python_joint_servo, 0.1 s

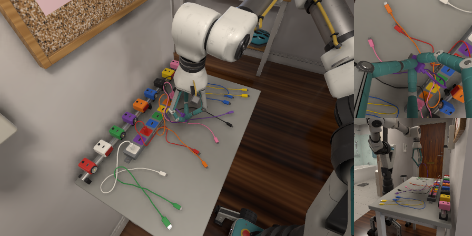R joints 133 49 -107 135 111 -82 79, 448 -140 201, 7 -1 -100, 100 5 7, 6, tips 0 1 198, 13 6 199, -12 6 199. Torso joints 277. Base. Camera 277 201 681, 32 -53 -79, -88 -47 -4
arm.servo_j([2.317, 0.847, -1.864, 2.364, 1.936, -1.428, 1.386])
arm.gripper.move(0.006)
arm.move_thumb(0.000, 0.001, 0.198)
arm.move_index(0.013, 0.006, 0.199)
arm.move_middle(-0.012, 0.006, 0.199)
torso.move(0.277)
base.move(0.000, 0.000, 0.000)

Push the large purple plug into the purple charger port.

arm.servo_j([2.252, 0.747, -1.899, 2.379, 1.713, -1.330, 1.537])
arm.gripper.move(0.000)
arm.move_thumb(0.000, 0.011, 0.195)
arm.move_index(-0.003, -0.002, 0.193)
arm.move_middle(0.004, -0.002, 0.193)
